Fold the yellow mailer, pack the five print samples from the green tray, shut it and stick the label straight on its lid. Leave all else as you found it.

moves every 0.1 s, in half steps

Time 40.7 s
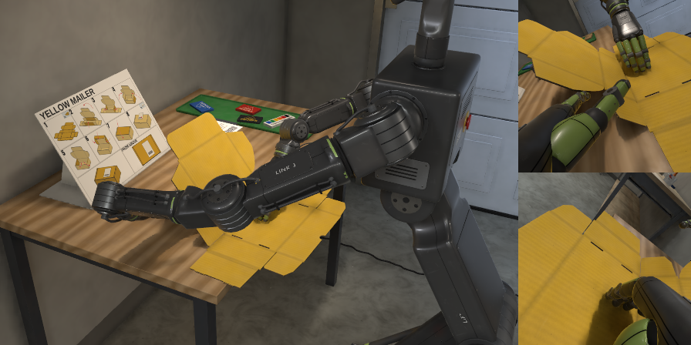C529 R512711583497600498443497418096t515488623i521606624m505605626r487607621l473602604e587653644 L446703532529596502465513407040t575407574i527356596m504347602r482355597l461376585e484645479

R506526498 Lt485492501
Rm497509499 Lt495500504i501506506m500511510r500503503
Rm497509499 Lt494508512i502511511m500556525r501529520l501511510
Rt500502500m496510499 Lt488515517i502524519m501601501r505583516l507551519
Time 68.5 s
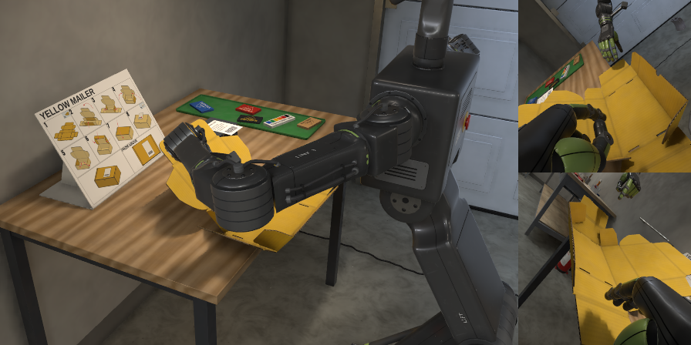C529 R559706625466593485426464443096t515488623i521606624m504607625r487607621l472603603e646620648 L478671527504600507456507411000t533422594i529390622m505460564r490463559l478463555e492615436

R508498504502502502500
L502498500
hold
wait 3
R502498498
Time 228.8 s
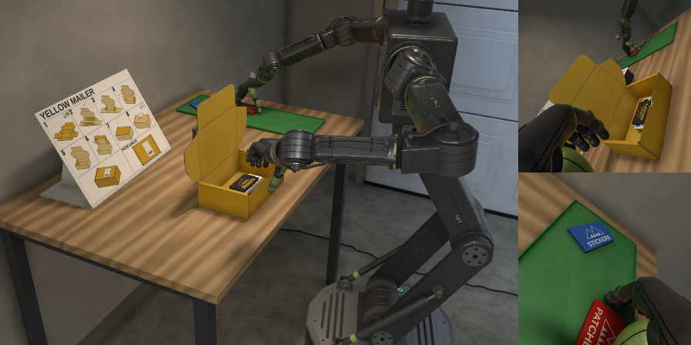C529 R491710765499600500419499559096t515489623i521602625m504604625r488605622l473602603e580630746 L505665541476593528523533409060t515491625i521416625m504416625r487415622l473413609e590619488

Rm500501500
hold
Rt500509501i500497500m500494500r500495500l500495503
Rt500514501i500490500m500488500r500489500l500490505
Rm500488500r500489500
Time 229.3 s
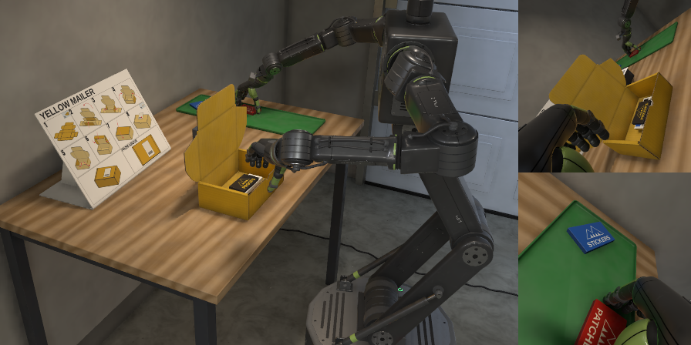C529 R491710765499600500419499559087t515497625i521597627m504600625r488599622l473597606e580630746 L505665541476593528523533409060t515491625i521416625m504416625r487415622l473413609e590619488

Rt500504500i500493499m500494501r500491500
Rt500498500i500507499m500499500r500502500
Rt500509501i500500501m500498501r500501500
Rt500517501i500495501m500496500r500499500
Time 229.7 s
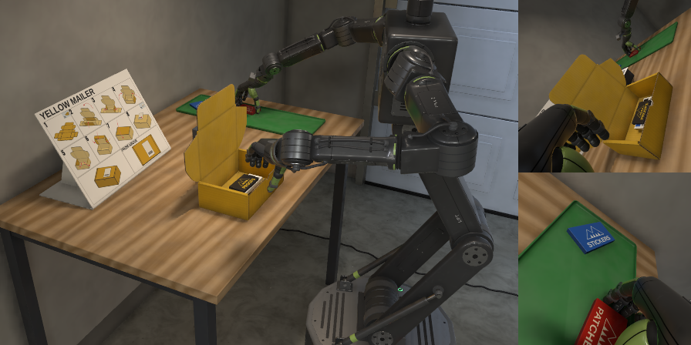C529 R491710765499600500419499559084t515498624i521599626m504596625r488596622l473592608e580630746 L505665541476593528523533409060t515491625i521416625m504416625r487415622l473413609e590619488

Rt500521500i500489501m500493500r500499500
Rr500497500
Rm501492500
hold
Rr500497500
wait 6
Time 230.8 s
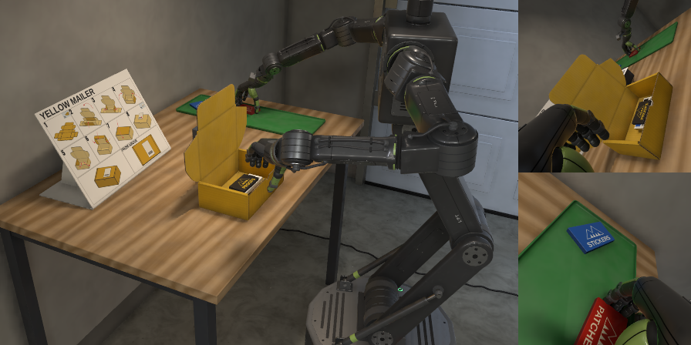C529 R491710765499600500419499559080t516502624i521596626m504596625r488596621l473592608e580630746 L505665541476593528523533409060t515491625i521416625m504416625r487415622l473413609e590619488

R504476498
R504448494
R507430478500494500500
R512430455500490500500r500496501
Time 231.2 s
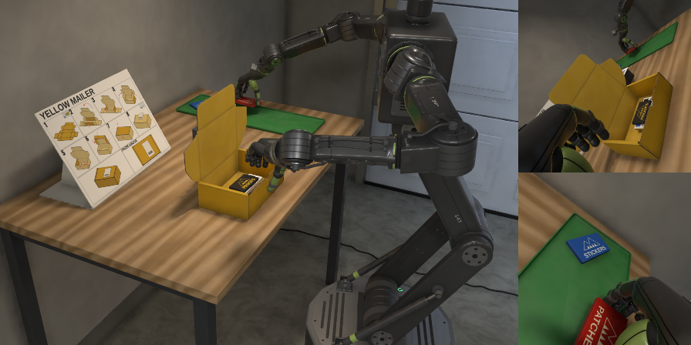C529 R492699761500600500418499557079t516501624i521596626m504596625r488596621l473592608e584627748 L505665541476593528523533409060t515491625i521416625m504416625r487415622l473413609e590619488

R518450431500484500500
R520474415500480500500
R521486407498478498500e510490505
R521488405498478498500t499518500r500498500e510488505
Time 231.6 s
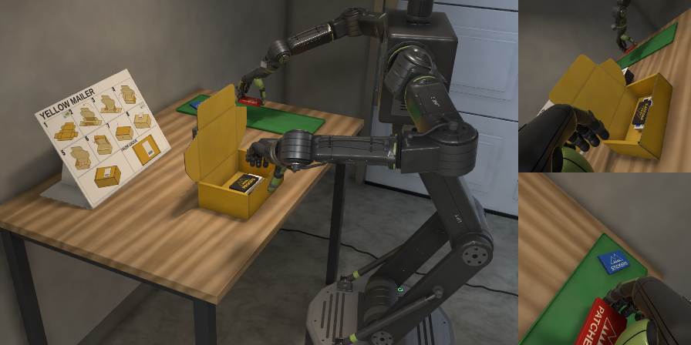C529 R496694742500600500410500544079t516501624i521596626m504596625r488595622l473592608e589623750 L505665541476593528523533409060t515491625i521416625m504416625r487415622l473413609e590619488

R523486407500478500500
R523486407498478500500
R523486407498478500500
R523488407500478500500
